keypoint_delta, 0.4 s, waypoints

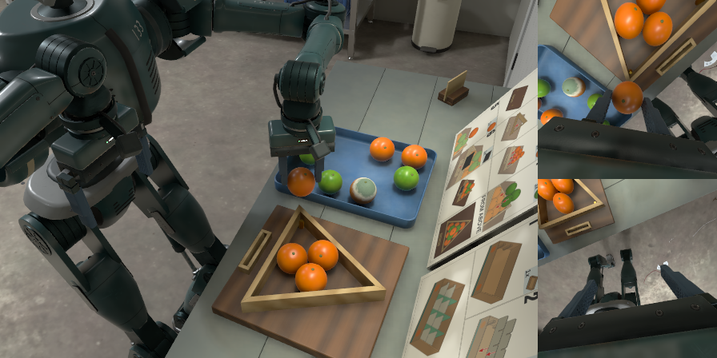R -243 503 512, 0 100 0, -51 0 -86, 110. L 30 641 678, -1 100 2, -100 0 -8, 52. Base. Camera 781, -3 69 72, 100 5 0

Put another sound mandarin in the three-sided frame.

R499500500501499501501500501 L500514435504500499496500497 B501500500
